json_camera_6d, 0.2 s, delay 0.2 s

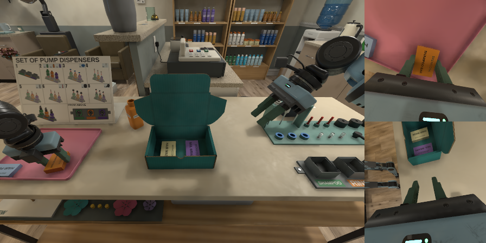R 234 -14 433, -58 65 50, -1 -62 79, 34. L -428 133 484, -5 66 75, 96 -18 22, 50. Base. Camera 1228, 0 -78 -62
{"right": {"position": [0.234, -0.014, 0.433], "rotation": [-0.815, -0.449, -0.366, -0.012, -0.619, 0.786], "gripper": 0.034}, "left": {"position": [-0.428, 0.133, 0.484], "rotation": [-0.276, -0.729, 0.627, 0.960, -0.176, 0.219], "gripper": 0.050}, "base": [0.000, 0.000, 0.000]}

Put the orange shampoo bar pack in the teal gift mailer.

{"right": {"position": [0.234, -0.014, 0.433], "rotation": [-0.815, -0.449, -0.366, -0.012, -0.619, 0.785], "gripper": 0.034}, "left": {"position": [-0.359, 0.085, 0.458], "rotation": [-0.224, -0.741, 0.633, 0.974, -0.145, 0.175], "gripper": 0.046}, "base": [0.000, 0.000, 0.000]}
